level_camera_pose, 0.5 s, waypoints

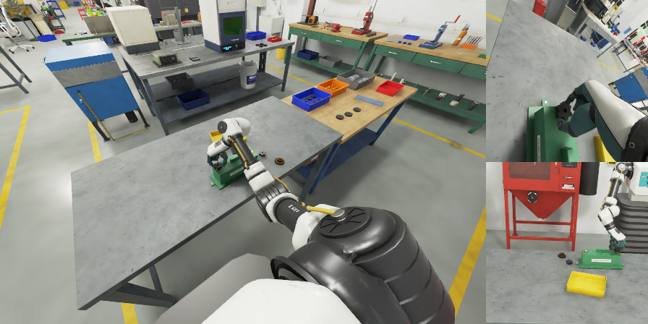R -118 589 524, 0 100 0, -100 0 -6, 20, tips 16 22 124, 15 70 126, 6 44 74, -10 40 66, -21 39 59. Base. Head -36 47. Camera 708, 0 74 68, 100 0 0
R470647381500600500400500494020t500500500i500500500m500500500r500500500l500500500 B500500500 E500500

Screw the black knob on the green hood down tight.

R470647381500600500400500494001t501517497i502485496m500500496r500500496l501502496
